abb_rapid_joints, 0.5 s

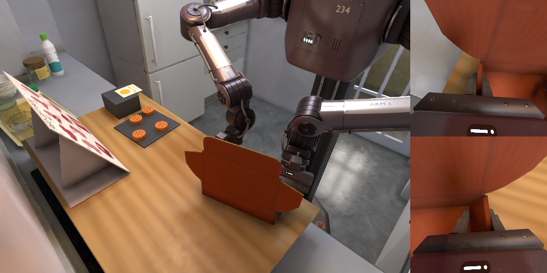R joints 84 22 -111 94 -48 -40 -45, 569 -36 117, 59 6 -80, 28 -95 14, 44. L joints 80 36 -107 107 -68 -50 -5, 516 155 119, 57 17 -81, 29 -96 0, 9. Torso joints 865. Camera 938 313 711, -54 -55 -64, -71 70 -1
T_ROB_R: MoveAbsJ [83.9,22.0,-111.1,93.8,-48.5,-40.1,-45.1], vmax, fine, tool0;
T_ROB_R: g_MoveTo 44.3;
T_ROB_L: MoveAbsJ [80.1,35.5,-106.5,106.8,-67.5,-50.4,-5.1], vmax, fine, tool0;
T_ROB_L: g_MoveTo 8.7;
Set_torso [864.9];

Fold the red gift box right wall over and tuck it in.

T_ROB_R: MoveAbsJ [84.0,22.1,-111.6,93.4,-48.8,-40.3,-45.7], vmax, fine, tool0;
T_ROB_R: g_MoveTo 4.2;
T_ROB_L: MoveAbsJ [80.2,35.9,-106.7,107.1,-66.8,-50.2,-6.0], vmax, fine, tool0;
T_ROB_L: g_MoveTo 0.1;
